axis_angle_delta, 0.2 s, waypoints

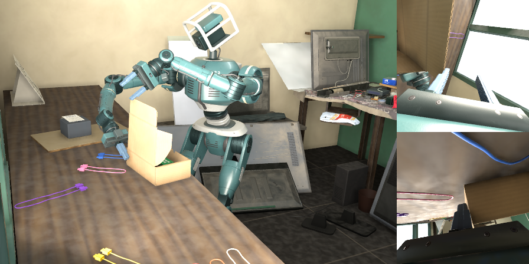R 607 -99 848, 27 74 -61, -93 36 2, 0. L 610 -80 1133, 74 -38 -55, 49 -25 83, 62. Base. Camera 1936 939 1516, -84 -44 -31, -48 88 3

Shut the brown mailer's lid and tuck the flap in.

right position: 0.1 0.0 -0.1; rotation: 0.09 0.96 0.26 0.1; gripper: 0.0
left position: -1.4 0.7 -1.7; rotation: 0.30 0.95 0.04 0.9; gripper: 6.4
base: 0.0 0.0 0.0
